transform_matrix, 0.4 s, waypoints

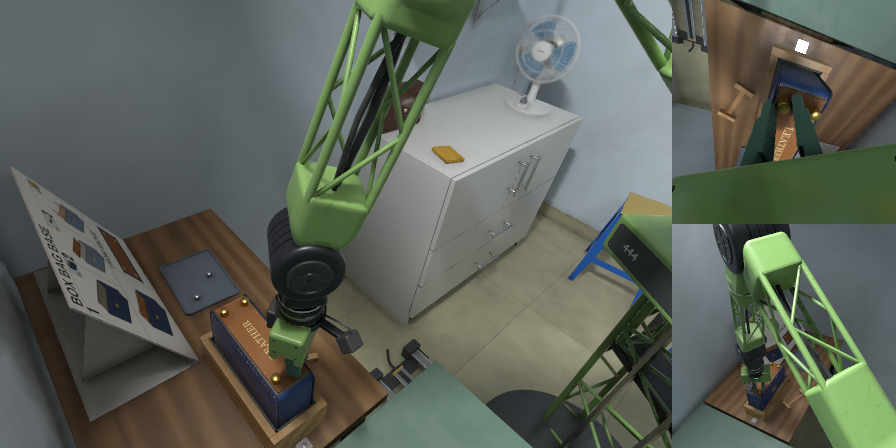R 784 74 147, 0 0 -100, 38 93 0, 21. Base. Camera 810 445 730, -13 -77 -62, -99 8 9
matrix: -0.927 0.376 0.002 0.784 0.376 0.927 0.001 0.074 -0.001 0.001 -1.000 0.147; gripper: 0.021
base: 0.000 0.000 0.000

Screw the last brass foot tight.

matrix: -0.963 -0.271 0.001 0.784 -0.271 0.963 0.002 0.074 -0.002 0.001 -1.000 0.147
